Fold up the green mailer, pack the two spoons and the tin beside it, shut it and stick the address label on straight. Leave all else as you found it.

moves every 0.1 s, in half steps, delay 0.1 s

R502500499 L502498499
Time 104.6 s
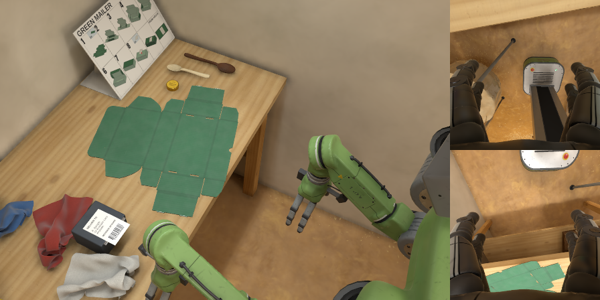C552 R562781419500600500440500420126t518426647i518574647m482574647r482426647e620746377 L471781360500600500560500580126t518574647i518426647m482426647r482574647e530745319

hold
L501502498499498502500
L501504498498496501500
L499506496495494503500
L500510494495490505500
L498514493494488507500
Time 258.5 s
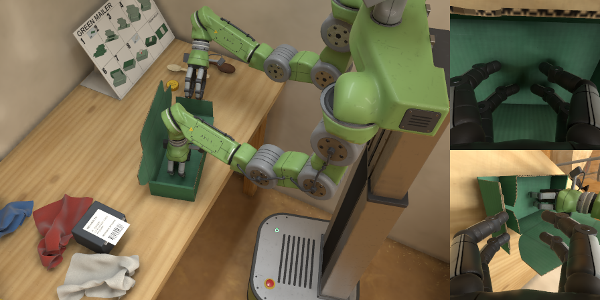C552 R478786535487569429488428432040t518472646i518528646m482527646r482471646e549752537 L466820481499600502483502402043t518520643i518461644m482489640r482512641e532760438

R512514559504500499500t500492503i500512504m500513504r500490504 Lt500516506i500499505m500478508r500522508
R512524563511500499500t500482507m500523509 Lt500527508i500485507m500474507r500525507
R512524551511500497500i500524509 L507524487t500531507i500481507m500476505r500524505
R504510524i500511503 Lt500530505i500479505m500479503r500522503
R498502506t500499500 Lt500528503i500478504m500483501r500518502
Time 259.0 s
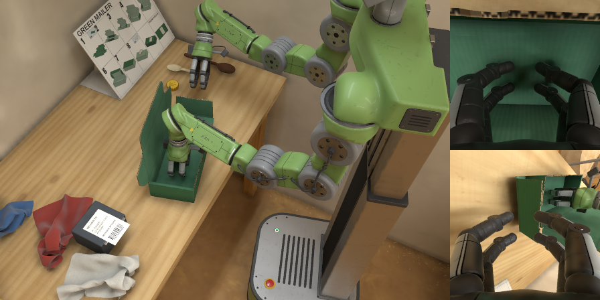C552 R481791551488572432487431429033t518475646i518523646m482524646r482476646e547750544 L466820480498600501483501401031t519524644i518476645m482473645r482525645e532760438

Lt500524502i500477503m500486501r500514501
Lt500521501i500477503r500510501
R497524489502500501500 Li500476503r500507501
R494562476504500501500e506536485 Lt500510501i500475502m500495501r500504501
R492586467504500499500 Lt499502501i500475502m500497501r500503501
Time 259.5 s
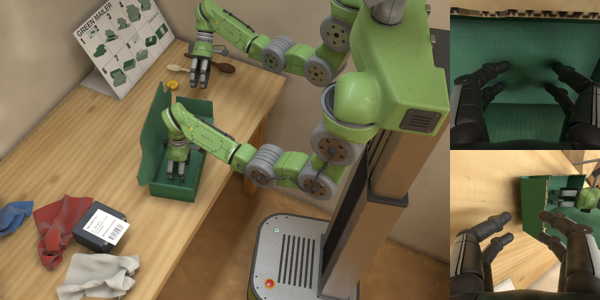C552 R481793551488573433487432428037t518474646i518527646m482527646r482473646e547751544 L466819480498600500482500402062t519549647i518471646m482460646r482540646e532759438

R491582463 Lt499496501i500474502m500499501r500502501
R489546454 Lt499493501i500475502m500500501r500502501
R488498441502500501500 Lt499490500m500501501r500501501
R487470430504500501500 Lt499487500i500476502m500503501r500500501
R488470429504500499500 Lt500485499m500505500
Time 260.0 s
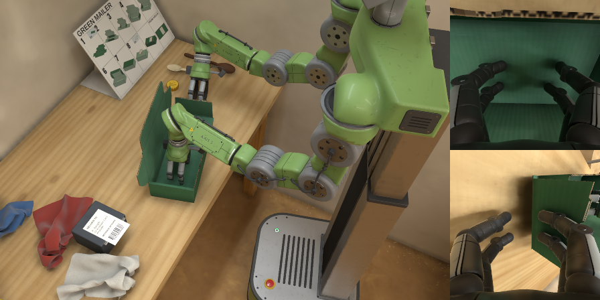C552 R479806540489575434487433426037t518474646i518527646m482527646r482473646e549759538 L466819479498600501482500402068t518550647i518466646m482458647r482538647e532760438

R486482428502500499500 Lt500485499i500476501m500506500r500500501
R486494428502500499500 Lt500485499m500508500r500500501
R485508430502500499500 Lt500488499m500507500
R488522435502500499500t500499500i500502500m500501500r500499500 Lm500507500
R490524452509500498500t500496500i500506500m500504500r500496500 Lr500499501
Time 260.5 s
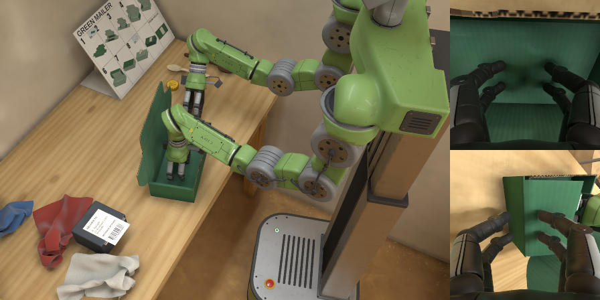C552 R475802522489577438486437424037t518474646i518526646m482527646r482473646e552761529 L466819479498600501482500402053t518533646i518464646m482462647r482537647e532760438

R494516474521500497500t500499500i500504500m500501500r500499500 Lm500506500r500498501
R495510486526500496500t500494500i500508500m500506500r500494500 Lt500501501i500479502r500497501
R497510489519500497500t500497501i500503501m500502501r500497501 Lt500502501r500496501
R495512488513500497500t500491500i500506500m500509500r500491500 Lt500503501m500504499
R496512491513500497500t500491500i500504500m500509500r500492500 Lt500505501r500495501
